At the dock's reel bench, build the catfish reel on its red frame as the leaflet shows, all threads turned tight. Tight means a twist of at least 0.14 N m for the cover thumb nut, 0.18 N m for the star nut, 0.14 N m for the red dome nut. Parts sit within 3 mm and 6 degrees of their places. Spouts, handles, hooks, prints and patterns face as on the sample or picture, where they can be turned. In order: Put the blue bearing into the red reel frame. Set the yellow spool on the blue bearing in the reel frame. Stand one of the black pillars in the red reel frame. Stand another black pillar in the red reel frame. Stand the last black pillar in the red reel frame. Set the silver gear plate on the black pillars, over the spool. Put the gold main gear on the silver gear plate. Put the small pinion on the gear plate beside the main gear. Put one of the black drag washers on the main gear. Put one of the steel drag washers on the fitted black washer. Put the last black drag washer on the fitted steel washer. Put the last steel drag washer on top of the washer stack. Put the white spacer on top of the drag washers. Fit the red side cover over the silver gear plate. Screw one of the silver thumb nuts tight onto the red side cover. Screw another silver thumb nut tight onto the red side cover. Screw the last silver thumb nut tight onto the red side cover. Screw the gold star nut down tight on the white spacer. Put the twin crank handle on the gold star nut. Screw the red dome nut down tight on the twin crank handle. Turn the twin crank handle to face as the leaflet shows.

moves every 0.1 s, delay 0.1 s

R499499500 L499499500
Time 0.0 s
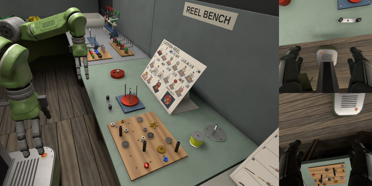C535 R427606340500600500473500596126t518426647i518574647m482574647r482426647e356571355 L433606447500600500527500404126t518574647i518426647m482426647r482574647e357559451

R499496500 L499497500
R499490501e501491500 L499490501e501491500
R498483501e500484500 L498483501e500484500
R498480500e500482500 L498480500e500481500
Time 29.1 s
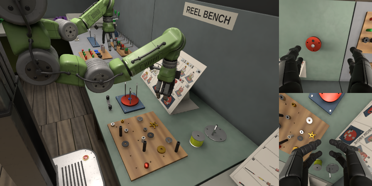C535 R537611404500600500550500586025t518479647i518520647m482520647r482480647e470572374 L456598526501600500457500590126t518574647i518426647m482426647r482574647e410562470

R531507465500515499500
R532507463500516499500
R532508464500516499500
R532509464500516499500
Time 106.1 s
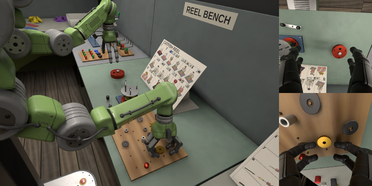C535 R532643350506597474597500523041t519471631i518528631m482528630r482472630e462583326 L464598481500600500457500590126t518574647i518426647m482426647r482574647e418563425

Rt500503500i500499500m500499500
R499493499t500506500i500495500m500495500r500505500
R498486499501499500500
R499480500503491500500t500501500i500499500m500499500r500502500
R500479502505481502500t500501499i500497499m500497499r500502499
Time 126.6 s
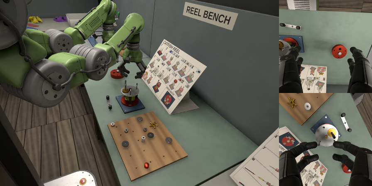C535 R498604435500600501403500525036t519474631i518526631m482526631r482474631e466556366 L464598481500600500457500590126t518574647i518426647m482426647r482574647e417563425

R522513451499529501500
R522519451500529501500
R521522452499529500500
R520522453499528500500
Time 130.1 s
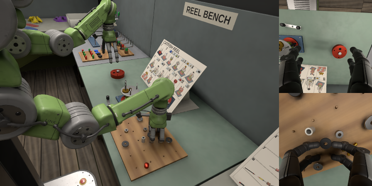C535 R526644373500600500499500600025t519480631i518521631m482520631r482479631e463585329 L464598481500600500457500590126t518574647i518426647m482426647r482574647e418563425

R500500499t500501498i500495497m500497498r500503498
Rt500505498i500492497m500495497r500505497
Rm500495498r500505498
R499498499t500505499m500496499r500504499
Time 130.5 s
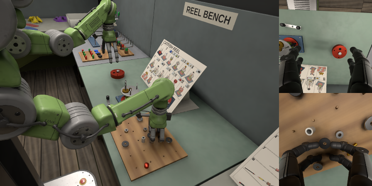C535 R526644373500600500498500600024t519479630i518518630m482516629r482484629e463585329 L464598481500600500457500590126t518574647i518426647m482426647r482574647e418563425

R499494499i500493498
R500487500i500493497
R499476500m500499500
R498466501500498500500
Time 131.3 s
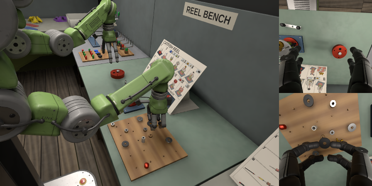C535 R524626377501600500481500598023t519479631i518518631m482512628r482488628e464579331 L464598481500600500457500590126t518574647i518426647m482426647r482574647e418563425

R483483532500463501500r500499501
R482486531500462500500
R481488530500463500500t500504498m500501501
R481489529501463500500
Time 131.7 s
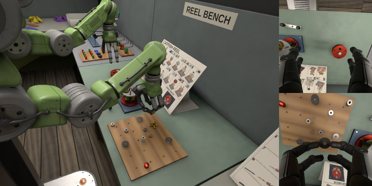C535 R517618391500600499433501574023t519479631i518518631m482513628r482487628e464573338 L464598481500600500457500590126t518574647i518426647m482426647r482574647e418563425

R481489528501463501500
R480490527500463501500
R480490527500463500500
R480490526501463500500
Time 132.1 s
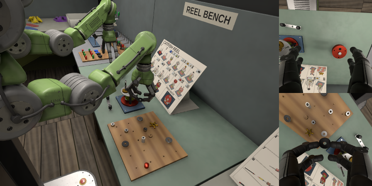C535 R509614404500600499404500528023t519479631i518518631m482513629r482487629e464568344 L464598481500600500457500590126t518574647i518426647m482426647r482574647e418563425

R480491525501463500500
R480491524501463500500
R480490524501463500500
R480490523500463500500
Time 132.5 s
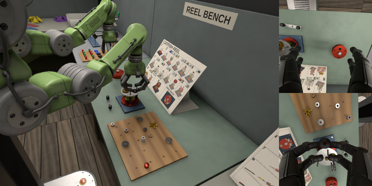C535 R500610415500600500404500473023t519479631i518518631m482513629r482487629e462564350 L464598481500600500457500590126t518574647i518426647m482426647r482574647e418563425

R481491522500463500500e497483514 Le501501501
R482493521501463501500
R482494520501464501500
R484497518500466500500i500495498
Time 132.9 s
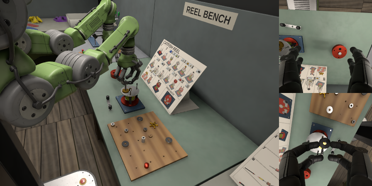C535 R492607426500600500433500426023t519479631i518518631m482513629r482487629e460557356 L464598481500600500457500590126t518574647i518426647m482426647r482574647e418563425

R488501514501473500500
R491505509501481500500
R495504504501491500500
hold
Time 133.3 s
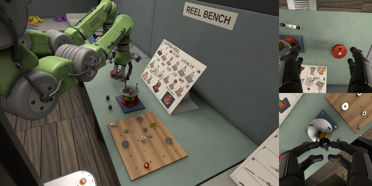C535 R486608432500600499468499405023t519479631i518518631m482513629r482487629e459555361 L464598481500600500457500590126t518574647i518426647m482426647r482574647e418563425

R499499498500500500500
hold
hold
R500503498
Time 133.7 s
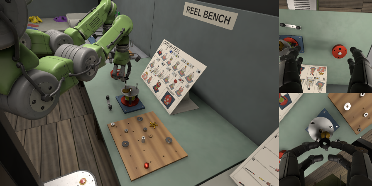C535 R486608433500600500471500404023t519479631i518518631m482513629r482487629e459554361 L464598481500600500457500590126t518574647i518426647m482426647r482574647e418563425

R500507497
R499510497
R499511498
R500516499
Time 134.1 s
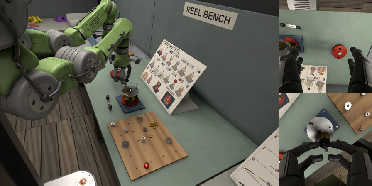C535 R486611432500600499470499404023t519479631i518518631m482513629r482487629e459556361 L464598481500600500457500590126t518574647i518426647m482426647r482574647e418563425

R500521499
R500523499
R499522499
R499517499
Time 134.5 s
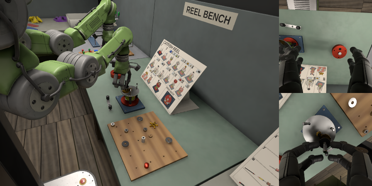C535 R486620433500600499470499404023t519479631i518518631m482513629r482487629e459560361 L464598481500600500457500590126t518574647i518426647m482426647r482574647e418563425

R499511498
R500505498
hold
hold
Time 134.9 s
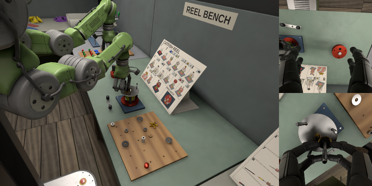C535 R486625432500600499470499404023t519479631i518518631m482513629r482487629e458562360 L464598481500600500457500590126t518574647i518426647m482426647r482574647e418563425

hold
R499500499t500503498
Rt500501499i500498499
Rt500499500i500501500
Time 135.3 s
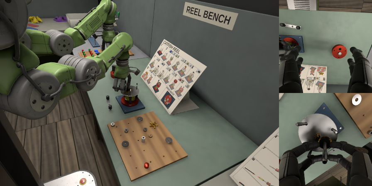C535 R486625433500600500470500404023t519479631i518518631m482513629r482487629e459562360 L464598481500600500457500590126t518574647i518426647m482426647r482574647e418563425

Rm500501500r500499500
Rt500498500i500502500m500502500r500498500
Rt500496500i500504500m500507501r500493501
Rt500498500m500508501r500492501
Rm500507501r500493501
Rt500501500r500496501
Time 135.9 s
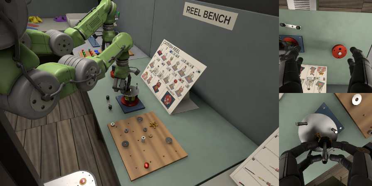C535 R486625433500600500470500404030t519476631i518522631m482518630r482482629e458562360 L464598481500600500457500590126t518574647i518426647m482426647r482574647e418563425

hold
hold
Rm500501501
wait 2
R499491498i500501500m500501500r500499500
R499482498t500497500i500503500m500503500r500496501
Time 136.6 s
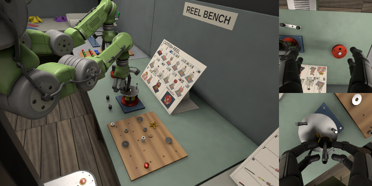C535 R486625432500600499470499404030t519477631i518523631m482523631r482478630e458562360 L464598481500600500457500590126t518574647i518426647m482426647r482574647e418563425

R500471499
R501463498r500497500
R504460491500498500500
R509465481500496500500
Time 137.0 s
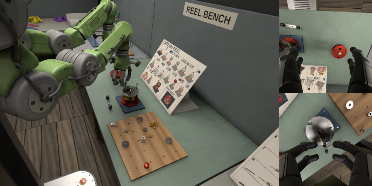C535 R486611432500600500471500404035t519474631i518525631m482525631r482474631e459558360 L464598481500600500457500590126t518574647i518426647m482426647r482574647e418563425

R517481468500493500500
R523499457500491500500
R525511453499490500500
R524518454499490500500
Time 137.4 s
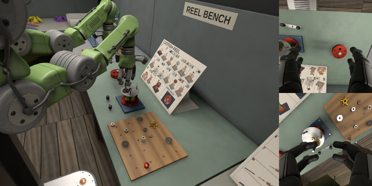C535 R494606418500600501481501402035t519474631i518526631m482526631r482474630e459556351 L464598481500600500457500590126t518574647i518426647m482426647r482574647e418563425

R521526459499491500500
R518533465499493500500
R514539474499495500500
R509542482500496500500
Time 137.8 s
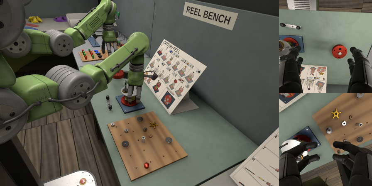C535 R503618402500600500493500400035t519474631i518526631m482526631r482474630e459562340 L464598481500600500457500590126t518574647i518426647m482426647r482574647e418563426

R504538490
R501529495
R500515498
R500504498500500499500
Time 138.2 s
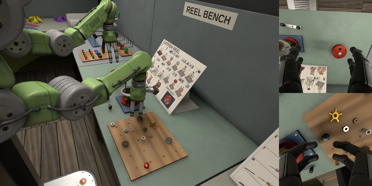C535 R505633399499600500496500400035t519474631i518526631m482526631r482474630e459568337 L464598481500600500457500590126t518574647i518426647m482426647r482574647e418563426

hold
hold
R499508498500498500500
R499518498500496500500
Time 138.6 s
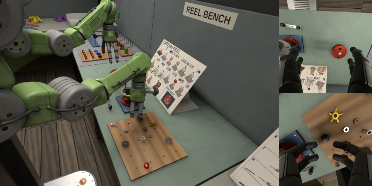C535 R505633398500600500497500400035t519474631i518526631m482526631r482474630e459569337 L464598481500600500457500590126t518574647i518426647m482426647r482574647e418563426

R499521498500496500500
R499520498
R499516498501499500500
R499511498
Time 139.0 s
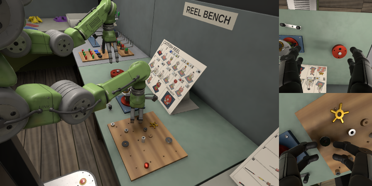C535 R505642398500600499501499400035t519474631i518526631m482526631r482474630e459572337 L464598481500600500457500590126t518574647i518426647m482426647r482574647e418563426

R499505499
hold
hold
Rt500505500i500497500m500497500r500503500
R500499499500501499500t500507500i500495500m500495500r500505500
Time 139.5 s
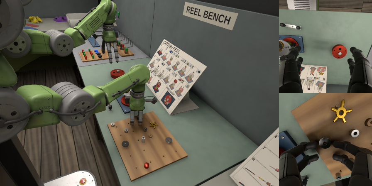C535 R505645398500600500501500400035t519474631i518526631m482526631r482474630e459573337 L464598481500600500457500590126t518574647i518426647m482426647r482574647e418563426

Ri500495500m500495500
R499499499500499500500i500495500m500495500r500505500
Ri500495500m500495500r500505500
Rt500497500i500499500m500498500r500502500
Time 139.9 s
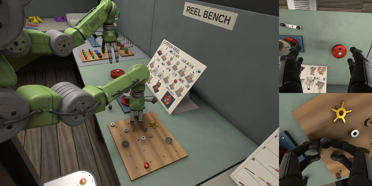C535 R505644398500600500502500400024t519480631i518521631m482520631r482480630e458573337 L464598481500600500457500590126t518574647i518426647m482426647r482574647e418563426

R500500499t500499499i500497498m500497498r500502499
Rt500502498i500495497m500496497r500503498
Rt500504498i500493497m500495497r500505498
Rm500496499
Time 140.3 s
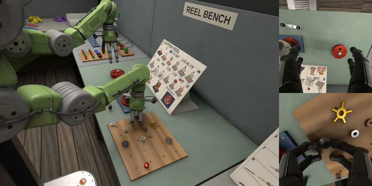C535 R505644398500600500502500400023t519479630i518519630m482516629r482483629e459573337 L464598481500600500457500590126t518574647i518426647m482426647r482574647e418563426

R499494499t500505499i500493498m500496500r500504499
R499488499t500505498m500497500
R500479499
R499472498
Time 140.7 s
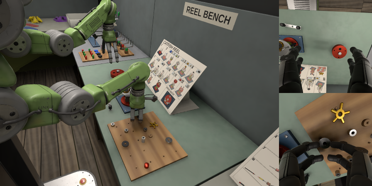C535 R505641398500600500502500400023t519479631i518519631m482512628r482487628e458572337 L464598481500600500457500590126t518574647i518426647m482426647r482574647e418563426

R499461499
R499454501500501500500
R495451508500502500500
R490453516499504501500
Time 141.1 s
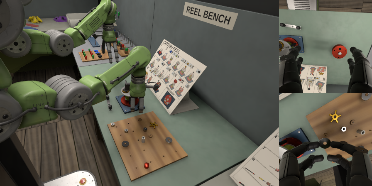C535 R505624399501600501501501400023t519480631i518519631m482511628r482487628e458567336 L464598481500600500457500590126t518574647i518426647m482426647r482574647e418563426

R485461527499507501500m500501500
R480470536500510500500
R477480542500511500500t500504498r500499500
R475486544500511500500
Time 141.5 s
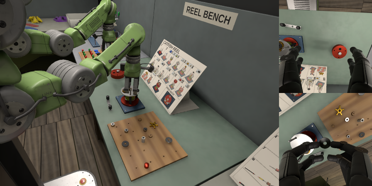C535 R497609412501600500489500401023t519480631i518519631m482512628r482487628e459560344 L464598481500600500457500590126t518574647i518426647m482426647r482574647e418563426

R476492542500511500500t500503498i500494497m500501500
R478496538501510500500r500499501
R483502529501508501500
R489507518501505501500
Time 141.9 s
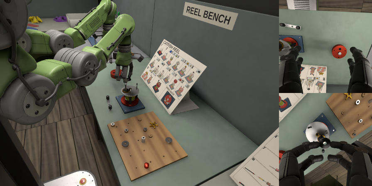C535 R488606429500600499474499403023t519479631i518519631m482512628r482486628e459556358 L464598481500600500457500590126t518574647i518426647m482426647r482574647e418563425

R495506507501503500500t499504498i500493497m500499500r500501499
R498502501
hold
hold
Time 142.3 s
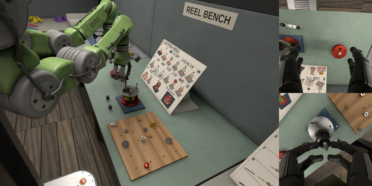C535 R486608433500600499470499405023t518479631i518519631m482512628r482487628e459557362 L464598481500600500457500590126t518574647i518426647m482426647r482574647e418563425

R500503498
R500507498
R499509498
R499510498
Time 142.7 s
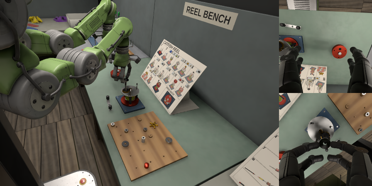C535 R486610433500600500470500405023t518479630i518519631m482512628r482487628e459558361 L464598481500600500457500590126t518574647i518426647m482426647r482574647e418563425

R499516498
R500521499
R500523499
R500521499
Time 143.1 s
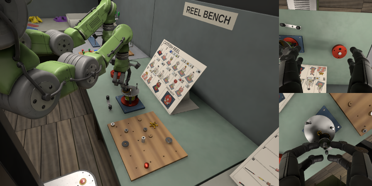C535 R486618433500600499470499405023t518480630i518519631m482512628r482487628e459561361 L464598481500600500457500590126t518574647i518426647m482426647r482574647e418563425

R499516499
R499510498t501503499m500501500r500500501
R499505498
hold
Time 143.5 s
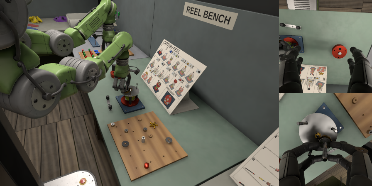C535 R485624433500600500470500405023t518479631i518518631m482512628r482487628e458564361 L464598481500600500457500590126t518574647i518426647m482426647r482574647e418563425

hold
Rt500502499i500497499
Rt499500500i500499500
Rt500499500i500501500m500501500r500499500
Rt500498500i500502500m500502500r500498500
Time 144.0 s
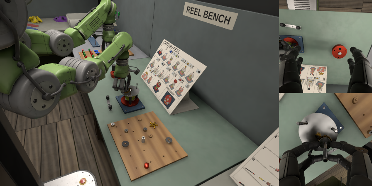C535 R486624433500600500470500405023t519479630i518518631m482513628r482487629e458564360 L464598481500600500457500590126t518574647i518426647m482426647r482574647e418563426

Rt500497500i500503500m500503500r500497500
Rt500496500i500504500m500503500r500496500
Rm500505500r500494500
Rt500499500m500506501r500494501
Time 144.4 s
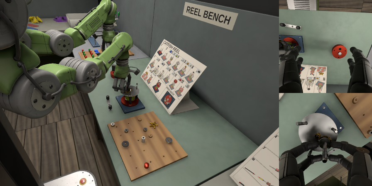C535 R486625433500600500470500405028t519476631i518521631m482515628r482484629e458564360 L464598481500600500457500590126t518574647i518426647m482426647r482574647e418563426

Rt500501500m500506502r500495501
Rt500502500r500497501
Rm500503501r500498501
Rm500502501
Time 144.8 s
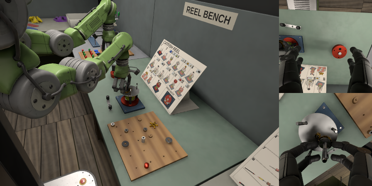C535 R486625433500600500470500405030t519476630i518523631m482522630r482478630e458564360 L464598481500600500457500590126t518574647i518426647m482426647r482574647e418563425

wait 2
R500491499t500497500i500503500m500503500r500496500
R500482499
R499470499t500498500r500497500
R499461497500499500500
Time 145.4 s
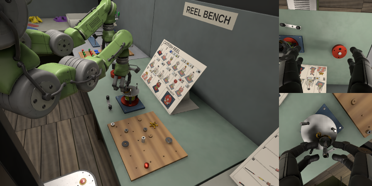C535 R486621433500600500470500405034t519475630i518525631m482525631r482475630e459563361 L464598481500600500457500590126t518574647i518426647m482426647r482574647e418563425

R499455490500498500500
R500458479500497500500
R501476464500495500500
R502498450499493500500
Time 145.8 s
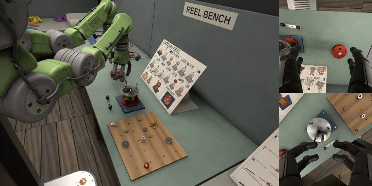C535 R486604429500600501473501404035t519474630i518526631m482526631r482474630e458556358 L464598481500600500457500590126t518574647i518426647m482426647r482574647e418563425

R502513445499493500500
R502520445499493501500
R501523446499492501500
R502524448499492500500e485518460
